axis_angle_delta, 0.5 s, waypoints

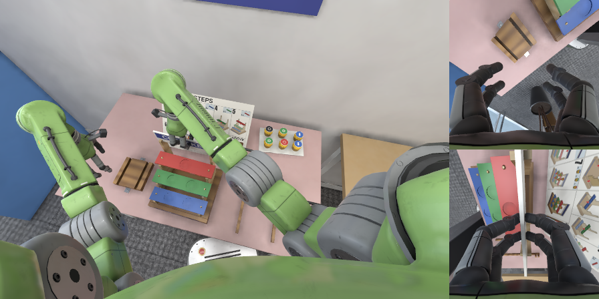R 483 68 286, -4 2 -100, 89 -46 -4, 0, tips 18 -8 143, 18 7 143, -18 7 144, -18 -8 144. L 462 375 264, 0 0 -100, -93 -37 0, 71, tips 18 44 146, 18 -43 146, -18 -44 147, -18 44 146. Base. Camera 99 -9 895, 47 -8 -88, -17 -98 0

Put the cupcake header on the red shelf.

right position: -0.1 0.0 -0.5; rotation: -0.11 -0.98 -0.15 0.3; thumb: 0.0 2.6 -1.7; index: 0.0 -3.9 -3.1; middle: 0.0 -4.0 -3.1; ring: 0.0 4.1 -3.4
left position: -0.1 0.0 0.0; gripper: 7.2; thumb: 0.0 0.0 0.0; index: 0.0 -0.1 0.0; middle: 0.0 0.0 0.0; ring: 0.0 0.0 0.0
base: 0.0 0.0 0.0
